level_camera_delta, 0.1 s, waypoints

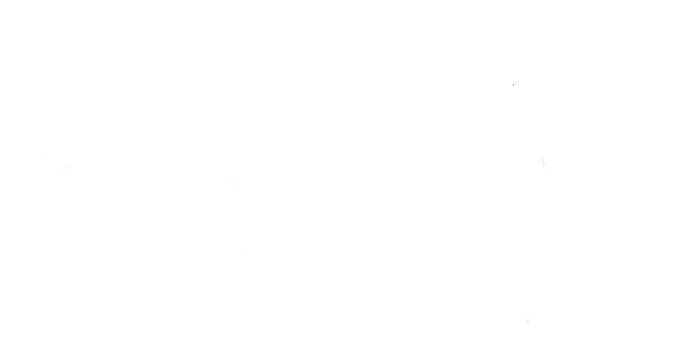R -28 619 -98, 30 7 95, 93 -23 -28, 116. L 60 624 335, 95 16 -29, -28 -5 -96, 55. Camera 2002, -1 98 22, 100 1 0

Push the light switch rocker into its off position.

R500500500500500500500 L520562457502478507445
